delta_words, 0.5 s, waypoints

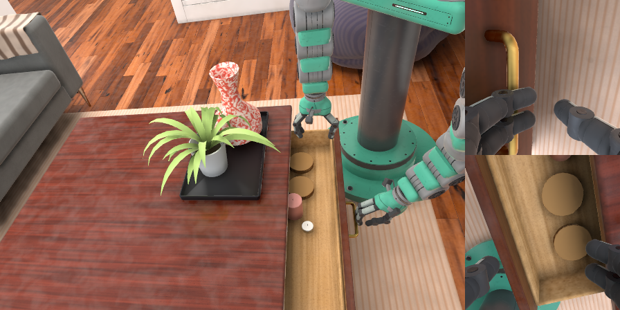R 116 796 825, -1 100 -1, -94 -1 34, 77, tips 0 -47 145, 12 46 146, -12 46 146. L 226 984 607, -58 81 8, 81 58 -11, 15, tips 0 19 145, 12 -13 145, -12 -13 145. Camera 1035, -14 71 69, 98 19 0

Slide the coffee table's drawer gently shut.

R right 11 up 26 away 91 tipaway 1 open 1t500500500i500501500m500500500 L left 77 down 2 away 10 tipaway 0 open 17t500500500i500482505m500484505
